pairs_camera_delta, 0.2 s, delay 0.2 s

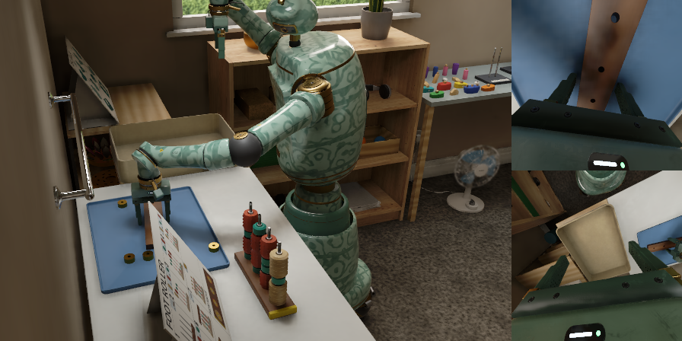R -123 -412 1876, -2 88 47, 16 47 -87, 110. L -307 147 1655, -1 88 47, -98 9 -18, 71. Base. Camera 933, 1 -88 -47

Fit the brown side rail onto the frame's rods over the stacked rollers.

R: position x=+0 y=+0 z=+0 | L: position x=+0 y=+1 z=+1 rotation rx=-0.4 ry=-0.1 rz=+0.2 grip=-40 | base forward=+0 left=+0 turn_left=+0.0
